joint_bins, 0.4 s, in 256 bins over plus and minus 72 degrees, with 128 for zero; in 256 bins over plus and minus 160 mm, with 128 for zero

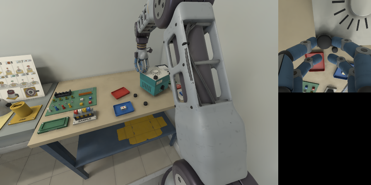R joints 7 36 76 0 69 154, 951 -74 169, 0 0 -100, -94 -33 0, 23, tips 19 -20 147, 18 20 147, -18 13 145, -18 -13 145. Torso joints 319. Base. Head -19 39. Camera 321 162 502, 74 -26 -63, -33 -94 0

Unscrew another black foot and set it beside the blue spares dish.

130 126 132 128 126 38 13 128 135 125 128 118 123 128 119 124 128 137 124 128 128 128 128 128 128
